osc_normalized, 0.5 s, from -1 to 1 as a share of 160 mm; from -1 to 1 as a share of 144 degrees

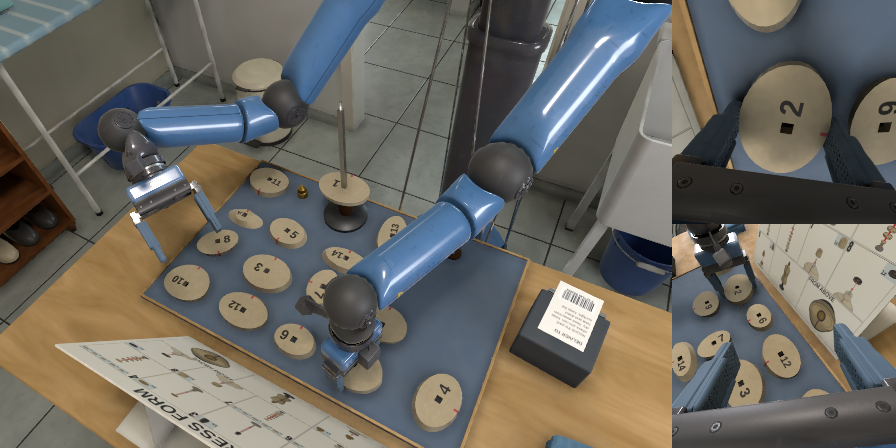R 643 -321 189, 35 76 -54, 91 -42 0, 93. L 652 -1 28, 0 0 -100, -97 25 0, 80. Base. Camera 930 159 821, -53 -33 -78, -48 88 -5

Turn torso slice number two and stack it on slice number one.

[0.000, 0.000, 0.000, 0.000, 0.000, 0.000, -0.98, -0.004, -0.002, -0.034, 0.001, -0.002, 0.080, -1.00, 0.000, 0.000, 0.000]
